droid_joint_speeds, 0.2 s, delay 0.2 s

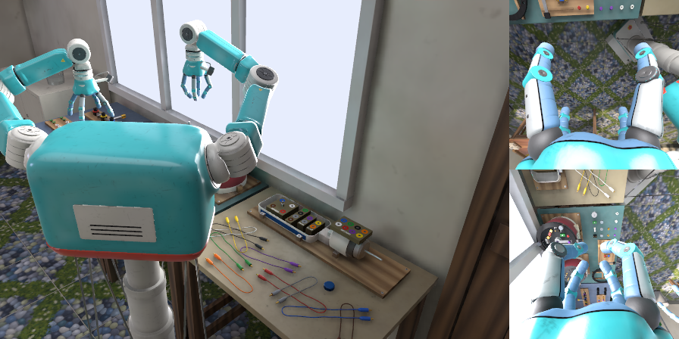R joints 100 36 -54 76 100 -115 -24, 470 -102 524, 0 0 -100, 0 100 0, 29, tips 0 -21 123, 22 0 123, 0 22 123, -22 0 123. L joints 84 66 -50 108 -73 109 -26, 407 259 469, 0 0 -100, 0 -100 0, 126, tips 0 73 123, 73 0 123, 0 -73 123, -73 0 123. Torso joints 564. Base. Camera -930 -368 1046, 86 4 -50, 5 -100 2

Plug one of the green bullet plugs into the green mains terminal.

[0.02, 0.52, -0.79, 0.89, 0.49, 0.63, 0.27, 0.76, 0.000, 0.000, 0.000, 0.000, 0.000, 0.000, 0.000, 0.000, 0.000, 0.000, 0.000, 0.000, -0.03, 0.02, 0.00, 0.02, -0.01, -0.02, -0.01, 0.00, 0.000, 0.000, 0.000, 0.000, 0.000, 0.000, 0.000, 0.000, 0.000, 0.000, 0.000, 0.000, 0.009, 0.000, 0.000, 0.00]
